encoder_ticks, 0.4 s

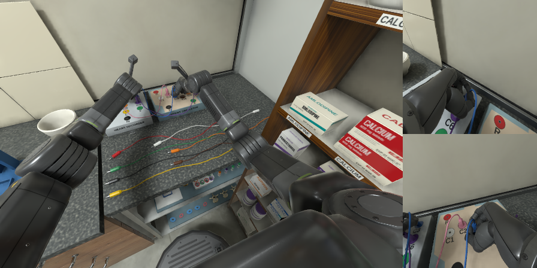R joints 51 12 -21 68 25 -58 57, 713 -136 61, 31 61 -73, 89 -45 0, 0, tips 18 40 106, 20 49 107, 7 45 63, -10 43 56, -22 42 51. L joints 77 -5 -65 32 16 -54 116, 777 24 72, 55 -41 -72, -60 -80 0, 0, tips 19 -40 105, 20 -49 106, 6 -45 63, -10 -43 56, -22 -42 52. Torso joints 307. Base. Camera 79 -29 495, 60 -25 -76, -37 -93 1
2633,2185,1814,2827,2334,1383,2698,0,18,40,106,20,49,107,7,45,63,-10,43,56,-22,42,51,2922,1993,1306,2408,2228,1435,3372,0,19,-40,105,20,-49,106,6,-45,63,-10,-43,56,-22,-42,52,307,0,0,2048

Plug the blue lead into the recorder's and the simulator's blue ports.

2633,2181,1813,2827,2329,1382,2701,0,19,43,103,20,51,103,7,44,70,-10,41,60,-21,40,56,2914,1990,1302,2396,2226,1442,3376,0,21,-62,90,24,-30,91,6,-45,63,-10,-42,57,-22,-42,51,306,0,0,2048
